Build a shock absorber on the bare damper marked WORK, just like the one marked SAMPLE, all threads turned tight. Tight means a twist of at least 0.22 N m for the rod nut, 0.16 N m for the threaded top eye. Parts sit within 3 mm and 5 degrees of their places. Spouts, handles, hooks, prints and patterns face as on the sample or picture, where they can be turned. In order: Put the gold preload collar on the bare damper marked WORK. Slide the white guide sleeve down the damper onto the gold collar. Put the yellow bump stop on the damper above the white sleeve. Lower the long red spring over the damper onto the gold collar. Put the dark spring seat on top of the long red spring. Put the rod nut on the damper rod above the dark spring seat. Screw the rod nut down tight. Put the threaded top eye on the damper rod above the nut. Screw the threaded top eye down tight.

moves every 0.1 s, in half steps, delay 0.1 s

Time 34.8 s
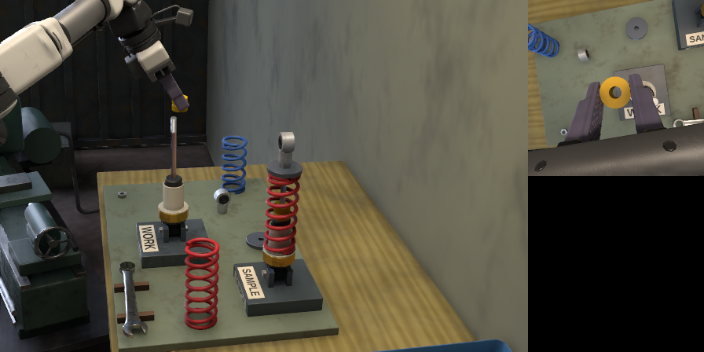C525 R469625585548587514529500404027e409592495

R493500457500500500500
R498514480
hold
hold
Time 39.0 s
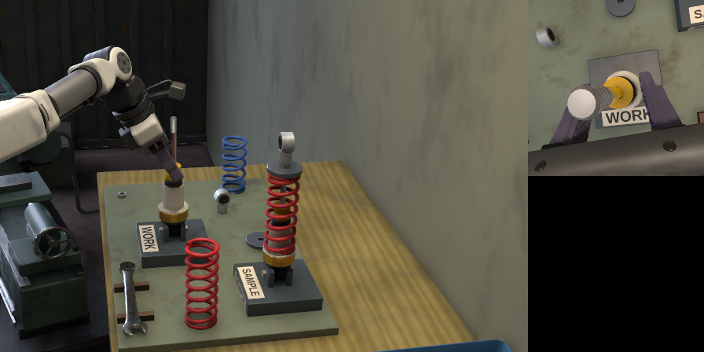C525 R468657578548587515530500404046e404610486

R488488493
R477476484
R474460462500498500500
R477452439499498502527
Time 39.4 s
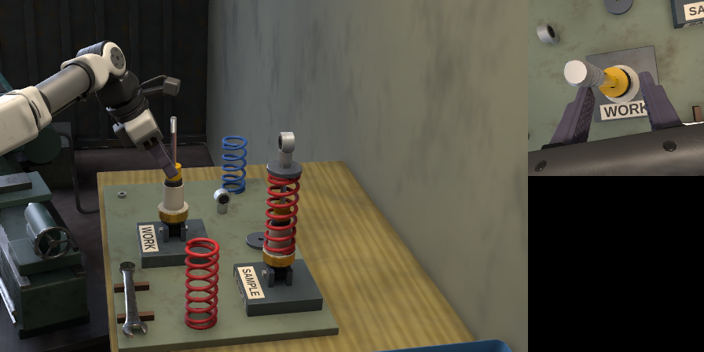C525 R465653576548587515530500404046e401609484

R497456416
R519468408
R537480404
R543486402499502502500
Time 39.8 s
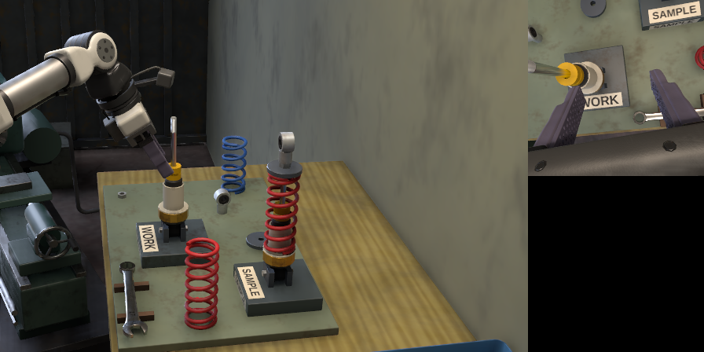C525 R466645559547587515530500405072e387610478

R548494403
R549500404500502500500
R550508407
R551514408500502497500
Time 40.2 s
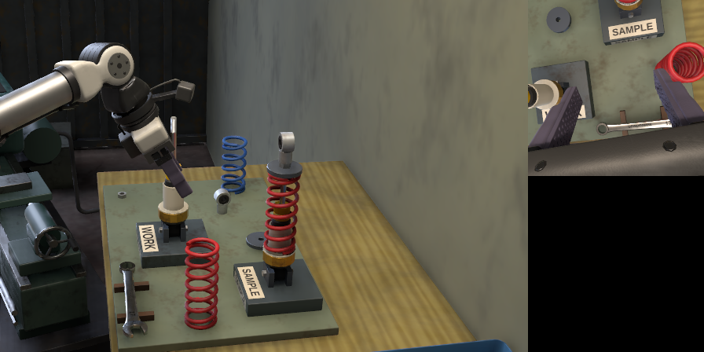C525 R476644539547587515529501404073e380614475

R548522416
R542530426
R528530451
R515528474500500500500
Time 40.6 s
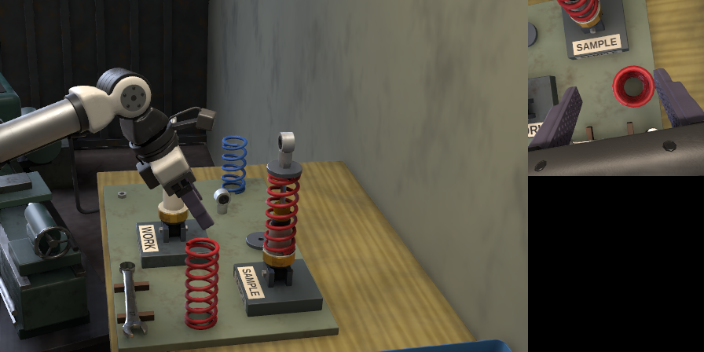C525 R485649522548587515529500404073e378620474

hold
R501506498
R500500500
hold
R500502500
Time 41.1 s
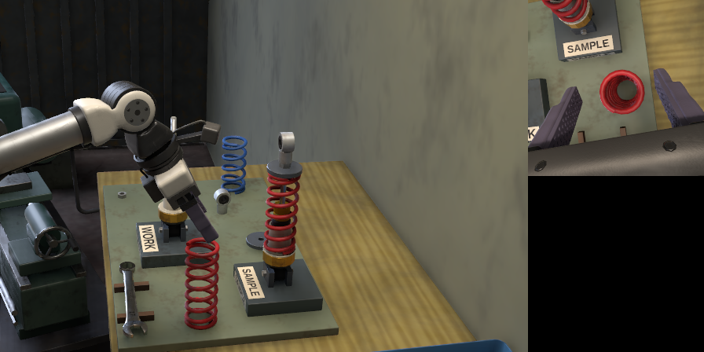C525 R486652521548587515529500404073e378622474

R500518500
R500538500
R498554499
R498562499
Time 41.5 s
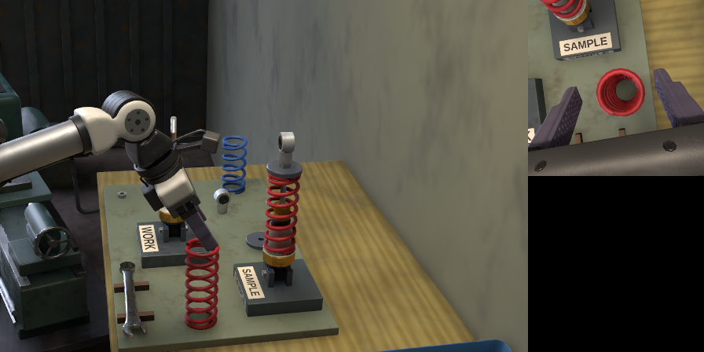C525 R486657521548587515529500404073e378624474

R497564500
R499564502500500500489
R500552500
R500540500
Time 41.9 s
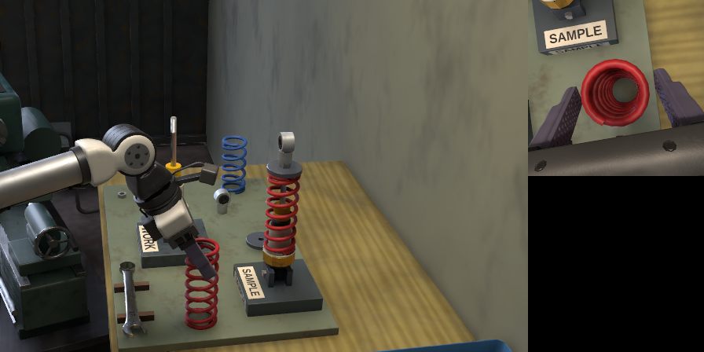C525 R486670520548587515529500404073e376630474

R500522500
hold
hold
R500500500500500500484
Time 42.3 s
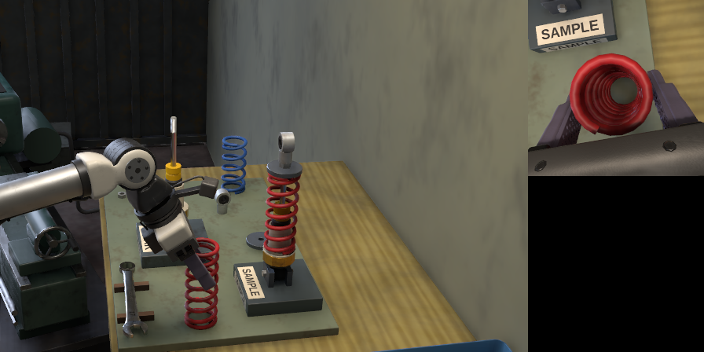C525 R486674520548587514529500404062e376633474

hold
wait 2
R500496500
R498480503
R495458509501498498500
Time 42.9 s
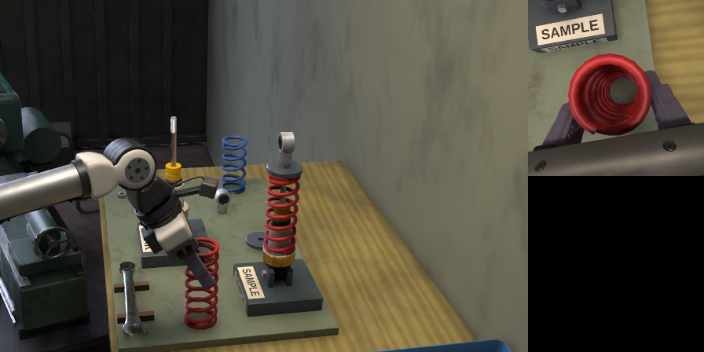C525 R486674520548587515529500404055e376633474

R493430522500496497500
R489410537500494497500
R485400549500492500500
R481400556500490500500
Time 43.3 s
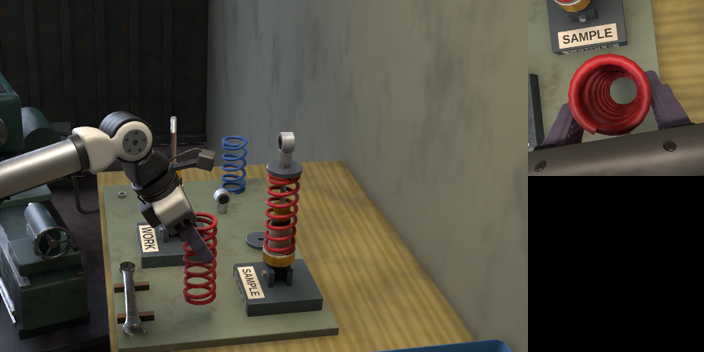C525 R484661525548586516531500405055e377627474

R479404560500488500500e521456506
R480406561501488498500
R481406564501488498500
R481406564500488500500
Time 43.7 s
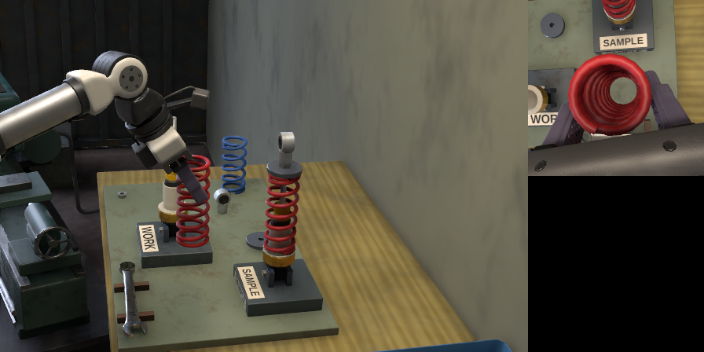C525 R480641537547586520539500408055e381617475

R480408565500488500500
R478410567501488498500
R478410567501488498500
R479412570500486500500
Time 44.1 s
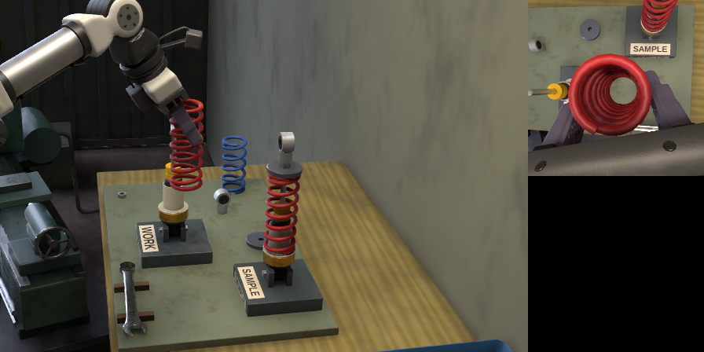C525 R476623550545586524546500411055e387606479

R479414572500484500500
R478418574501484498500
R477434578502480497500
R478454580501478498500
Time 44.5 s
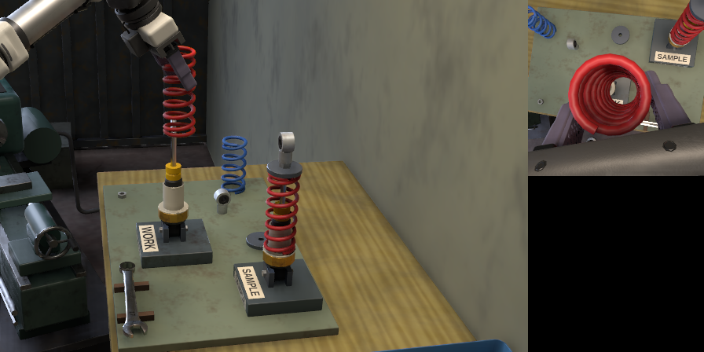C525 R471605565542586529555500417055e394595485

R485484562500482500500
R492506537498490503500
R495514513
hold
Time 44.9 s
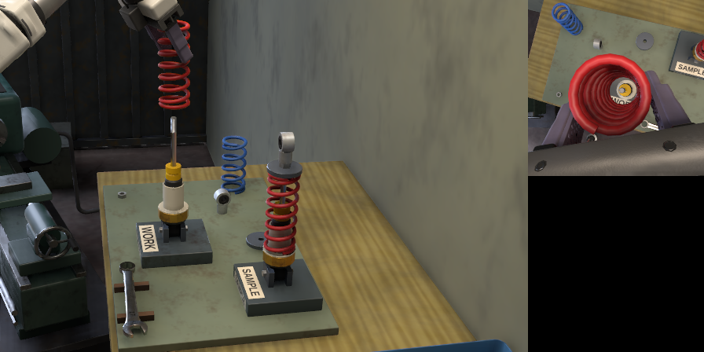C525 R468601578538586533565500424055e400591490

hold
hold
R500518500
R500540500
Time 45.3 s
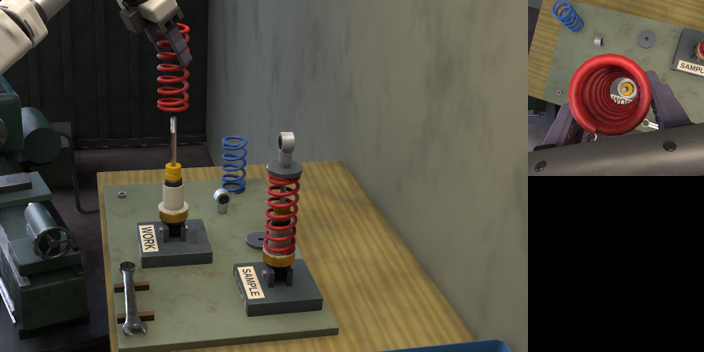C525 R468602578538587533565500424055e401591490

R500568500
R502582501
R499592502
R499590502
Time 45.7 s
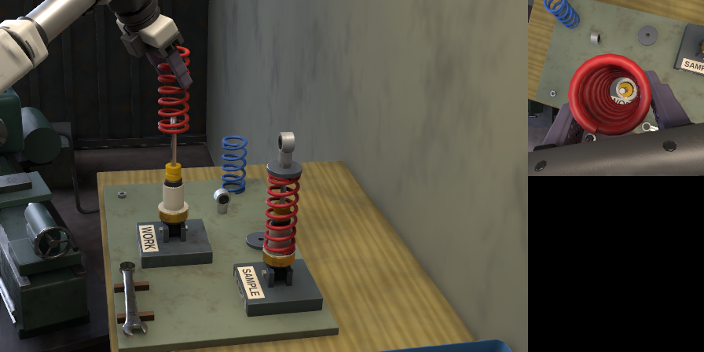C525 R468614578538586533565500424055e400597487

R499584502
R500572500
R498554499
R498534499
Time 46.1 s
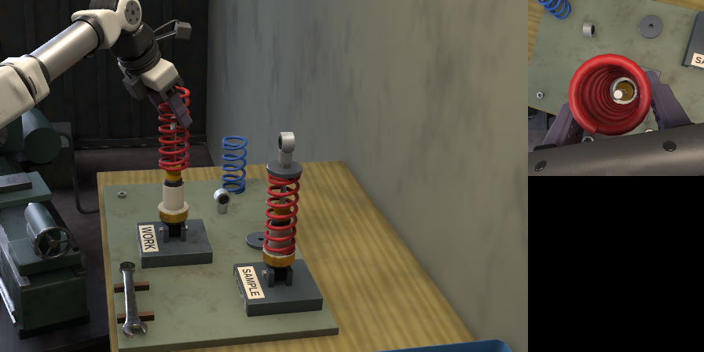C525 R468632579538586533565500424055e399605484

R497514500
R500502500
R500498500
hold
hold
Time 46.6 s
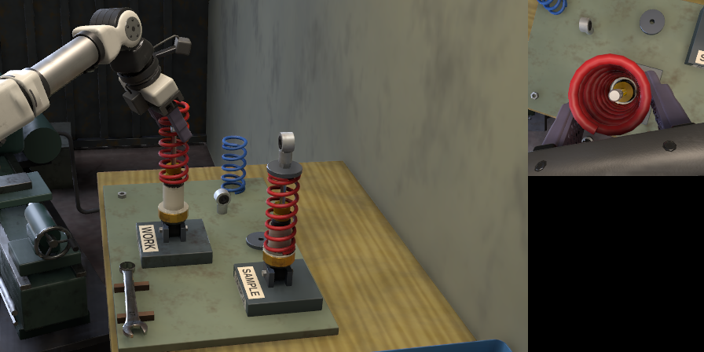C525 R468637579538587533565500424055e399607484

R498502499
R500506497498498499500
R500510497
R500510500
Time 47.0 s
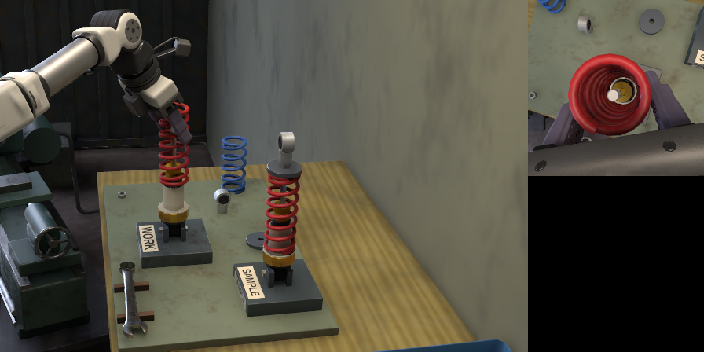C525 R468638578538587532566499425055e399607484

R500510500
R500510500
R500516500
R500500500500500500500
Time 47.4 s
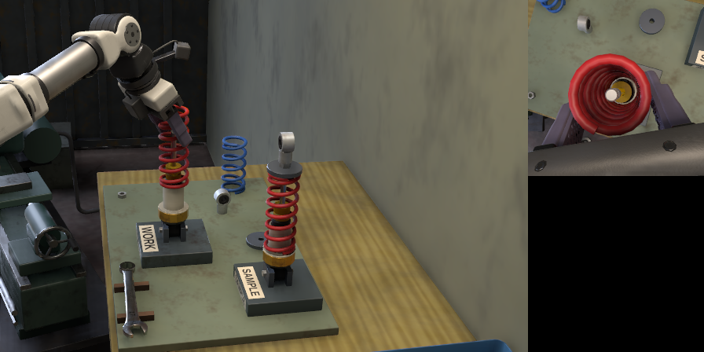C525 R468639578538586533566500425055e399608483

hold
hold
hold
hold
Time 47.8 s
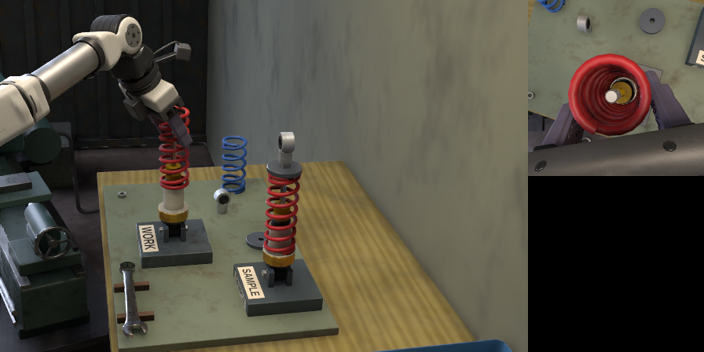C525 R468639578538586533566500425055e399608483

hold
R500492500
R499486502
R499486502502502501500
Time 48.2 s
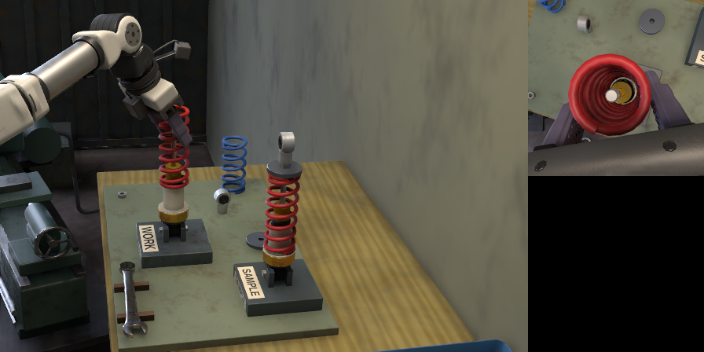C525 R468638578538586533566500425055e399608483

R500490500
R500492500
hold
hold
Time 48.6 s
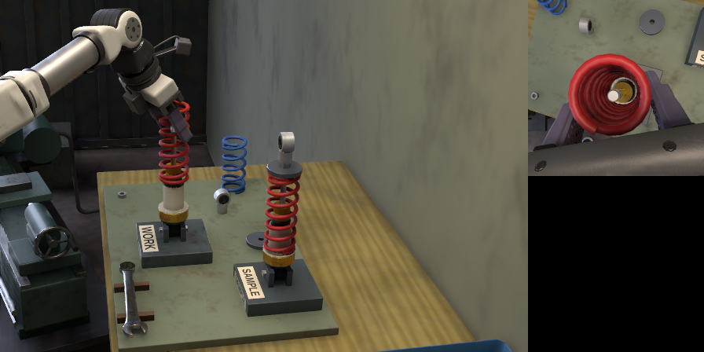C525 R468637579538586533565501424055e399607484

hold
R498502499
R498506499
R498508499
R498510499
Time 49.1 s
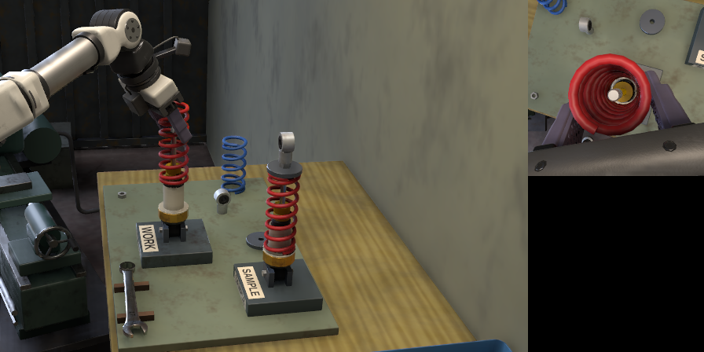C525 R468637579538586533565500424055e399607484

R498510499
R500510500
R500510500498500499500
R500510500
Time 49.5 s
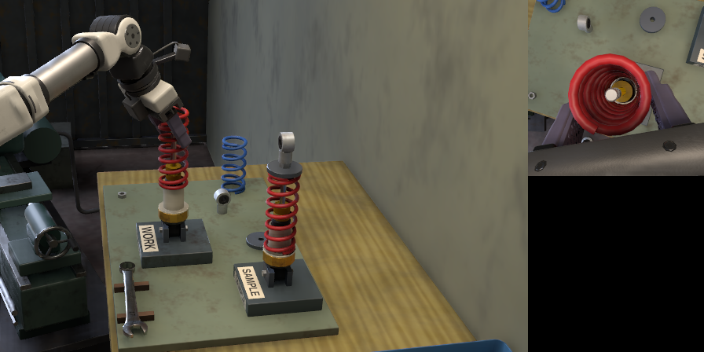C525 R468640578538586533565501424055e399608483

R500508500
R498508499
R498510499
R498510499
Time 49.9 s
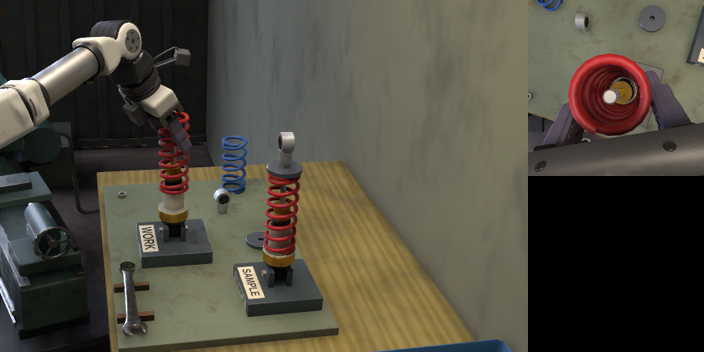C525 R468642578538587532565500424055e399609483

R500510500
R500510500
R499510502
R497510500
